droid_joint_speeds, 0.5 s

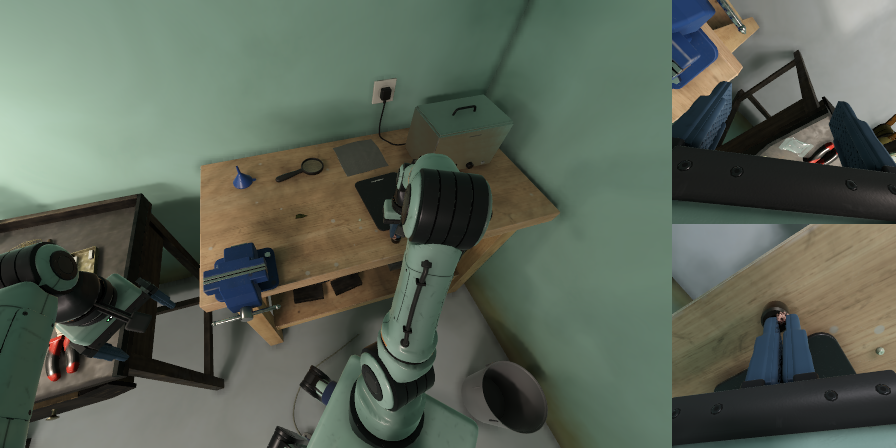R joints 31 -3 -39 115 1 46 -8, 51 -532 35, 0 0 -100, 90 44 0, 7. L joints -37 27 -2 74 -21 84 37, 363 -2 192, 0 0 -100, 0 100 0, 94. Torso joints 234. Camera -8 -63 704, 28 -50 -82, -87 -49 0

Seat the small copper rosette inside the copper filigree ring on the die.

[0.00, 0.02, -0.01, -0.02, 0.02, 0.00, -0.02, 0.95, 0.00, 0.00, 0.00, 0.00, 0.00, 0.00, 0.00, 0.00, 0.000]
